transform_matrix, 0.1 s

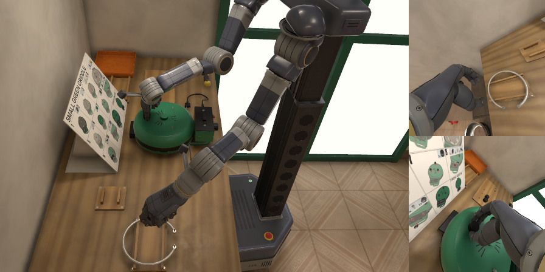R 509 -45 121, 0 0 -100, -2 -100 0, 23, tips 15 24 124, 24 62 126, 6 61 127, -10 40 66, -22 39 60. L 501 503 208, 0 0 -100, -99 -16 0, 42, tips 15 -18 124, 23 -75 126, 6 -75 125, -10 -40 66, -21 -39 60. Base. Camera 547 1086 1092, -18 -70 -69, -98 17 8
right matrix: 1.000 -0.018 0.002 0.509 -0.018 -1.000 -0.002 -0.045 0.002 0.002 -1.000 0.121; gripper: 0.023; thumb: 0.015 0.024 0.124; index: 0.024 0.062 0.126; middle: 0.006 0.061 0.127; ring: -0.010 0.040 0.066; little: -0.022 0.039 0.060
left matrix: 0.157 -0.988 -0.001 0.501 -0.988 -0.157 -0.003 0.503 0.002 0.002 -1.000 0.208; gripper: 0.042; thumb: 0.015 -0.018 0.124; index: 0.023 -0.075 0.126; middle: 0.006 -0.075 0.125; ring: -0.010 -0.040 0.066; little: -0.021 -0.039 0.060
base: 0.000 0.000 0.000

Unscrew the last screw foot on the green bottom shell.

right matrix: 1.000 -0.001 0.001 0.509 -0.001 -1.000 0.006 -0.045 0.001 -0.006 -1.000 0.122; gripper: 0.005; thumb: 0.016 0.044 0.119; index: 0.022 0.049 0.122; middle: 0.006 0.052 0.121; ring: -0.010 0.040 0.063; little: -0.021 0.039 0.058
left matrix: 0.157 -0.988 -0.001 0.501 -0.988 -0.157 -0.003 0.504 0.002 0.001 -1.000 0.208; index: 0.023 -0.076 0.126; little: -0.021 -0.039 0.059
